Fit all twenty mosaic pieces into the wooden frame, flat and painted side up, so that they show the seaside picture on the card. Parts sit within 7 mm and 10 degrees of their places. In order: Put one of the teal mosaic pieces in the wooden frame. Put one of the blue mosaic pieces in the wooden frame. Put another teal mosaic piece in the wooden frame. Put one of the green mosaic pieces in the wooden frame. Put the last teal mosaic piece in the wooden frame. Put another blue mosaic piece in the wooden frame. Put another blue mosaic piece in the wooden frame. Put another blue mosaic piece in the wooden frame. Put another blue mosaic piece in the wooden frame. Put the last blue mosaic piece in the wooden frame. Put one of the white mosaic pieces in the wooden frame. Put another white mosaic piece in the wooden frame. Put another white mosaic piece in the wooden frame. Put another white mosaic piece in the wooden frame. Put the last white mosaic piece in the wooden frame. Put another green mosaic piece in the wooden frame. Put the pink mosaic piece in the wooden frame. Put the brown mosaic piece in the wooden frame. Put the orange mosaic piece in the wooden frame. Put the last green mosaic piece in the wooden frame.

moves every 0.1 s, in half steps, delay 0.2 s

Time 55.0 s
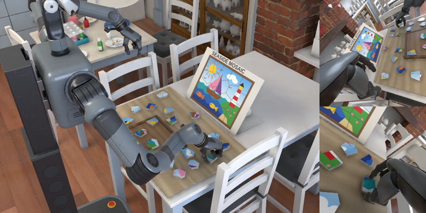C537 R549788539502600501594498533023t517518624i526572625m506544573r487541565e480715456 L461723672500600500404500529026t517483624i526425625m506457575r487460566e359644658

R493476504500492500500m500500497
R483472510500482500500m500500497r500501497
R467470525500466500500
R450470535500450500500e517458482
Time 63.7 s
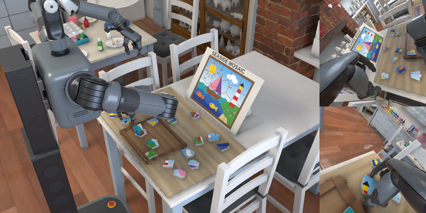C537 R450788615499600500423499564033t517513624i527579625m506544575r487540566e499706525 L461723672500600500404500529026t517483624i526425625m506457575r487460566e359644658

Rt500499500i500499500
Rt500503500i500496500m500500499r500500499
Rt500505499i499495499m500500497r500500497
Rt500507499i499494499
R500496498t501507499m500500497r500500497
R500488498m500500497r500500497
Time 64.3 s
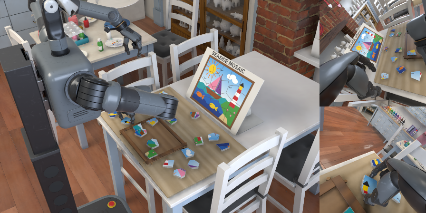C537 R450788615499600500423499564029t517515624i526576625m506544573r487540564e499706525 L461723672500600500404500529026t517483624i526425625m506457575r487460566e359644658

R505480497502504500500m500500497e512486493
R511474490502512500500i500494500m500500497r500500497
R526470478500526502500
R545468462500544502500m500500497r500501498
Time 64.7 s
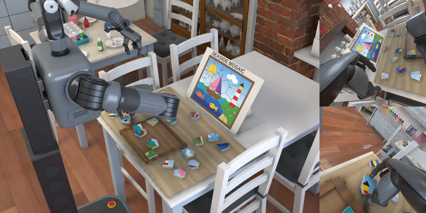C537 R451785614499600501424499566028t517515623i526576625m506544569r487540561e501704524 L461723672500600500404500529026t517483624i526425625m506457575r487460566e359645658

R558476449501560502500
R567490439503572503500
R574498434503578503500
R576502435504580501500
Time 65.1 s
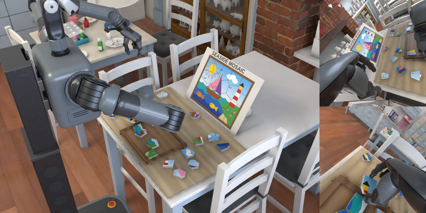C537 R460780607498600502447498585028t517516623i526576625m506544566r487541559e504706507 L461723672500600500404500529026t517483624i526425625m506457575r487460566e359645658

R576502435502580499500
R576502435502578499500
R576502435502580499500
R576504435502580499500
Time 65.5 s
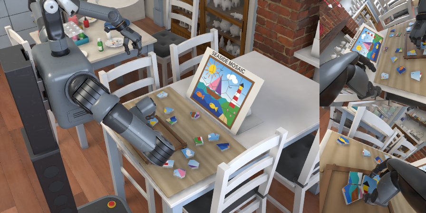C537 R478779591499600506511494599028t517516623i526576625m506544566r487541559e492718479 L461723672500600500404500529026t517483624i526425625m506457575r487460566e359645658

R576504435502580499500
R576502435501580496500e439524472
R573504438501576496500
R566510444501568496500
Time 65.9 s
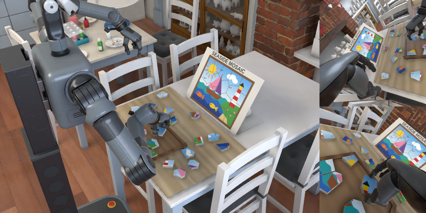C537 R495779577503600508564492576028t517516623i526576625m506544566r487541559e476726465 L461723672500600500404500529026t517483624i526425625m506457575r487460566e359645658

R551514455499552498500
R532512471499534498500
R518508486499520498500
R505506495
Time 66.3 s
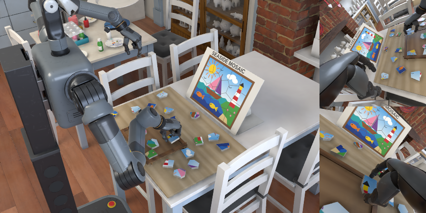C537 R508781566508599506591490541028t517516623i526576625m506544566r487541559e467730464 L461723672500600500404500529026t517483624i526425625m506457575r487460566e359644658

R500502498500502500500
hold
hold
R498502500500500498500
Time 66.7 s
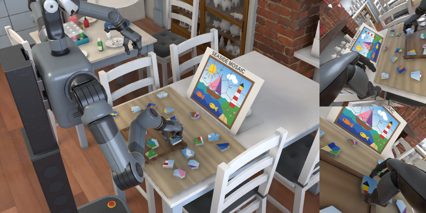C537 R509782565509599505593490535028t517516623i526576625m506544566r487541559e465731465 L461723672500600500404500529026t517483624i526425625m506457575r487460566e359644658

R496506501501502496500
R496514501501502496500
R498518500
R500516500
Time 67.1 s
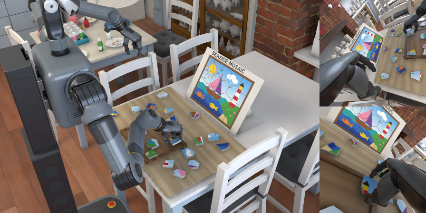C537 R509783565511599506593488534028t517516623i526576625m506544566r487541559e464732465 L461723672500600500404500529026t517483624i526425625m506457575r487460566e359644658

R500512500
R500508500
R500502500e507498498
hold
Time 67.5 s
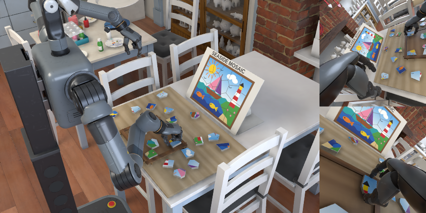C537 R509786565511599506593487534028t517516623i526576625m506544566r487541559e463732465 L461723672500600500404500529026t517483624i526425625m506457575r487460566e359644658

hold
Rt501504500i500495499
Rt500501500i500498500
Rt500499500i500501500
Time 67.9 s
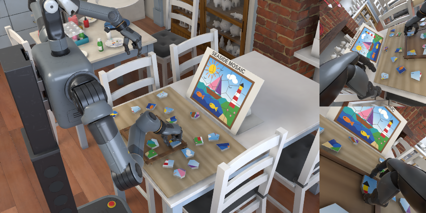C537 R509786565511599506593487534028t517516623i526576625m506544566r487541559e464732465 L461723672500600500404500529026t517483624i526425625m506457575r487460566e359644658

Rt500499500i500502500
Rt500498500i500502500
Rt500498500i500502500
Rt500497500
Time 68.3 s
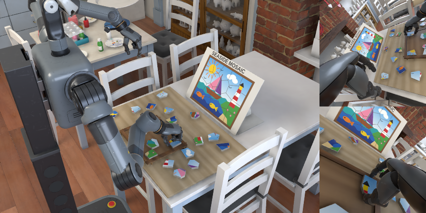C537 R509786565511599506593487534030t517514623i526578625m506544566r487541559e464732465 L461723672500600500404500529026t517483624i526425625m506457575r487460566e359644658

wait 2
Rt500498500
R500498500
R500488500
R502480499t500501500i500501500m500500502r500500502
R513474497500502500500t500502500m500500505r500499505
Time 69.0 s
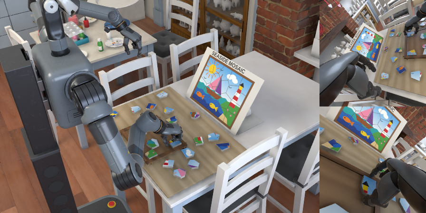C537 R509786565511599506593487534034t517511623i526579626m506544566r487541559e464732465 L461723672500600500404500529026t517483624i526425625m506457575r487460566e359644658

R530472495500504502500i500500499m500500506r500499505
R560476491497510503500t500502500m500500506r500499505
R590482488497514503500m500500504e537488516
R613490485499518506500m500500503r500500502e546486524
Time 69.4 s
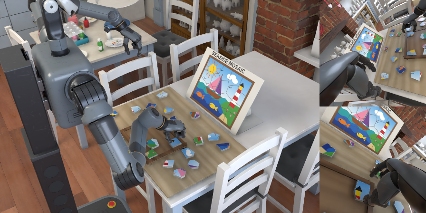C537 R513780564511599505594488532032t517513623i527579625m506544571r487540564e466731465 L461723672500600500404500529026t517483624i526425625m506457575r487460566e359644658

R627496481499522506500e548488531
R629502479497522505500r500500501e548488539
R629502481497522505500e547486543
R618506482499520506500
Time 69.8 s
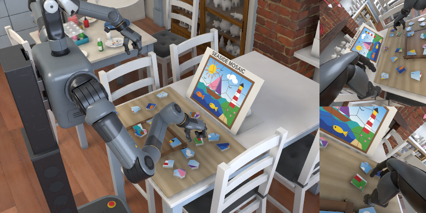C537 R538778561507600502598493518031t517514623i527579625m506543575r487540566e475729470 L461723672500600500404500529026t517483624i526425625m506457575r487460566e359644658

R600512486499516504500
R571514489500512502500
R541510494500508500500
R517504496
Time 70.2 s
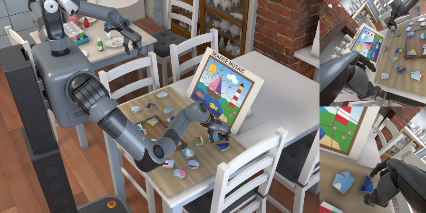C537 R562780557502600500600498505031t517514623i527579625m506544575r487540567e484726479 L461723672500600500404500529026t517483624i526425625m506457575r487460566e359644658

R504500499
R500500500500500500500
hold
hold
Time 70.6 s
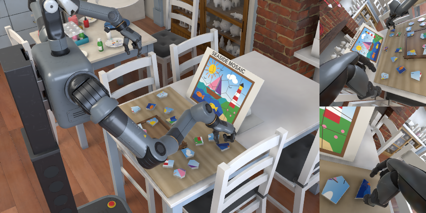C537 R566781556502600500600498502031t517514623i527579625m506544575r487540567e486725482 L461723672500600500404500529026t517483624i526425625m506457575r487460566e359644658

R498506500t500497500i500503500
R498514500t500495500i500505500
R498522500
R498526500
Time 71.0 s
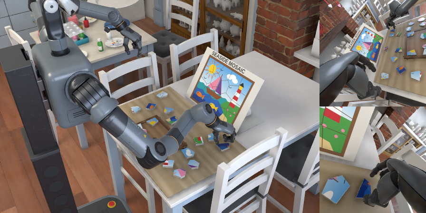C537 R566782556502600500600498502033t517513623i527581625m506544575r487540567e486725483 L461723672500600500404500529026t517483624i526425625m506457575r487460566e359644658

R499524498
R500518500
R500510500
hold
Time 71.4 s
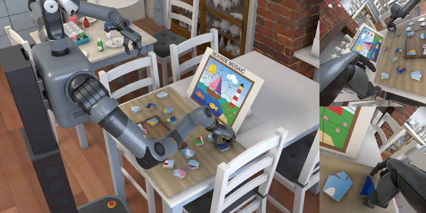C537 R565787556502600500600498502038t517509623i527584625m506544575r487540567e485727484 L461723672500600500404500529026t517483624i526425625m506457575r487460566e359644658

R500500500
hold
Rt500504500i499497500
Rt500506500i499494500
Rt500506500
Ri499495500
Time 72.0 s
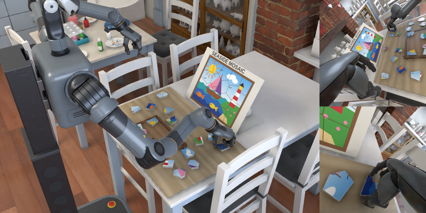C537 R565788556502600500600498502036t517511623i527583625m506544575r487540567e485727484 L461723672500600500404500529026t517483624i526425625m506457575r487460566e359644658

Rt501500500i500498500
Rt501504500i500494500m500500498r500500498
Rm500500497r500500497
R500492500t500506500
R498484500t500507500i499494500m500500497r500500497
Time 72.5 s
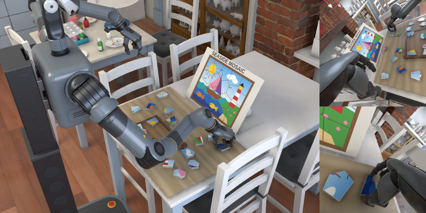C537 R565788556502600500600498502032t517513623i527579625m506544574r487540566e485727484 L461723672500600500404500529026t517483624i526425625m506457575r487460566e359644658

R487476503500494500500m500500497r500500497
R472472505500484500500m500500497e500492469
R446470511500468500500m500500497r500500497e494488451
R419472517500456500500e486488441
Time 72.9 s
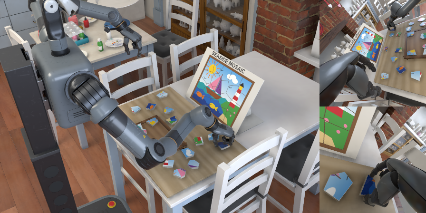C537 R564785557502600500600498504031t516514624i526579625m506544570r487540562e485727483 L461723672500600500404500529026t517483624i526425625m506457575r487460566e359644658

R400482520500444500500m500500498r500501498
R387494523500436502500
R380498525500432502500
R380500527501432502500
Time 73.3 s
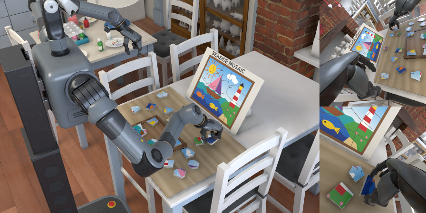C537 R552780560503600501596497529031t516514624i526579625m506544568r487540560e482724471 L461723672500600500404500529026t517483624i526425625m506457575r487460566e359645658

R380500525501432502500
R380500525500432502500e513466472
R380500525500432502500e522466485
R382500526500432502500e526470496
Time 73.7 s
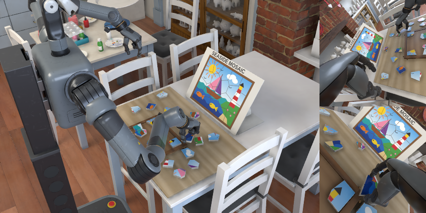C537 R523779566502600501565498576031t516514624i526579625m506544567r487541559e480719461 L461723672500600500404500529026t517483624i526425625m506457575r487460566e359644658

R382500526501432502500e529474507
R382498526501432502500
R382500526500432502500
R384502526500434500500
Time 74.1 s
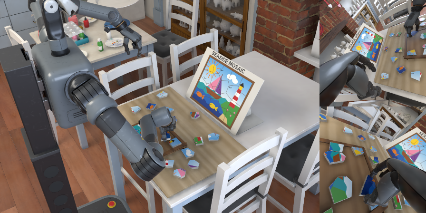C537 R497779571501600501520498598031t516514624i526579625m506544567r487541559e485713459 L461723672500600500404500529026t517483624i526425625m506457575r487460566e359644658

R393508524500440500500
R408512520500448502500
R434512514500462502500
R461510509500476502500
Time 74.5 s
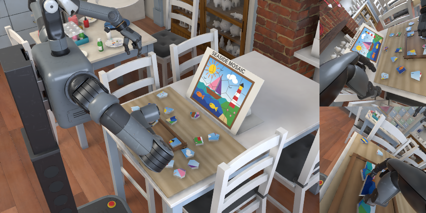C537 R475780576501600501477499597031t516514624i526579625m506544567r487541559e492712467 L461723672500600500404500529026t517483624i526425625m506457575r487460566e359644658

R483506504t502506500m500501499r500501500
R496502501500496500500
hold
hold
